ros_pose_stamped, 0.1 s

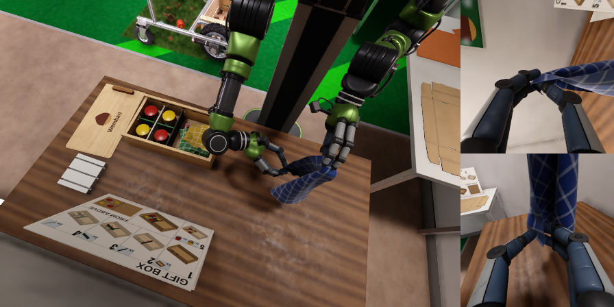R 553 14 198, 22 94 -28, 97 -23 0, 6, tips 0 -11 146, 12 12 147, -12 13 147. L 585 77 385, 98 0 -21, -21 -8 -97, 0, tips 0 3 145, 12 -3 148, -12 -5 147. Base. Camera 845 -106 813, -41 -8 -91, -34 94 7
right_pose: {position: {x: 0.5526, y: 0.0142, z: 0.1981}, orientation: {x: -0.626, y: -0.497, z: -0.470, w: 0.374}}
right_gripper: {position: 0.0058}
right_thumb: {thumb_x: 0.0000, thumb_y: -0.0108, thumb_z: 0.1458}
right_index: {index_x: 0.0115, index_y: 0.0116, index_z: 0.1469}
right_middle: {middle_x: -0.0115, middle_y: 0.0126, middle_z: 0.1467}
left_pose: {position: {x: 0.5850, y: 0.0772, z: 0.3847}, orientation: {x: -0.572, y: 0.526, z: -0.464, w: 0.425}}
left_gripper: {position: 0.0000}
left_thumb: {thumb_x: 0.0000, thumb_y: 0.0027, thumb_z: 0.1452}
left_index: {index_x: 0.0115, index_y: -0.0032, index_z: 0.1477}
left_middle: {middle_x: -0.0115, middle_y: -0.0048, middle_z: 0.1466}
base: {forward: 0.0000, left: 0.0000, turn_left: 0.000}

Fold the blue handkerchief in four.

right_pose: {position: {x: 0.5522, y: 0.0142, z: 0.1983}, orientation: {x: -0.626, y: -0.497, z: -0.470, w: 0.374}}
right_gripper: {position: 0.0000}
right_thumb: {thumb_x: 0.0000, thumb_y: -0.0048, thumb_z: 0.1458}
right_index: {index_x: 0.0115, index_y: 0.0057, index_z: 0.1469}
right_middle: {middle_x: -0.0115, middle_y: 0.0076, middle_z: 0.1467}
left_pose: {position: {x: 0.5847, y: 0.0770, z: 0.3850}, orientation: {x: -0.572, y: 0.526, z: -0.464, w: 0.425}}
left_thumb: {thumb_x: 0.0000, thumb_y: -0.0202, thumb_z: 0.1312}
left_index: {index_x: 0.0115, index_y: 0.0175, index_z: 0.1361}
left_middle: {middle_x: -0.0115, middle_y: 0.0139, middle_z: 0.1361}
